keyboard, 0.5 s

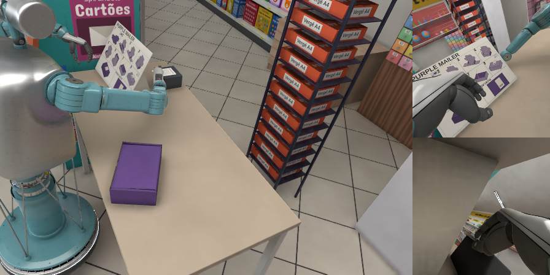R -160 817 1454, -8 50 86, -5 -87 50, 7, tips 15 36 125, 21 57 126, 4 59 125. L -510 734 1363, 24 94 -24, -92 15 -35, 30, tips 15 -25 125, 21 -69 126, 4 -69 126. Base. Camera 897, 8 64 76, 99 -13 0

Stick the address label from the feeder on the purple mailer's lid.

R> x7 thumb 0 6 -1 index 0 -6 -1 middle 0 -4 0 L> x1
